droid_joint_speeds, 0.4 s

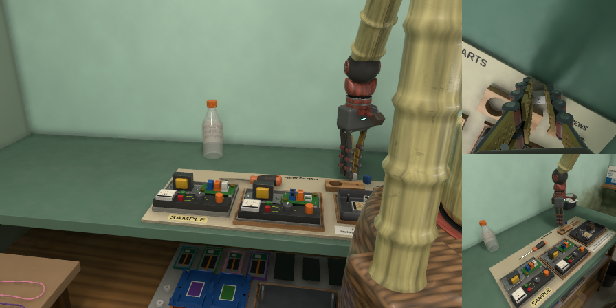R joints 13 37 35 75 0 32 -23, 638 -136 924, -1 0 -100, 18 -98 0, 16. Torso joints 395. Base. Camera -277 392 1375, 91 -19 -37, -21 -98 -1

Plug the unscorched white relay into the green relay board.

[-0.06, -0.24, 0.05, 0.22, 0.01, -0.01, -1.38, 1.00, 0.000, 0.000, 0.000, 0.000]
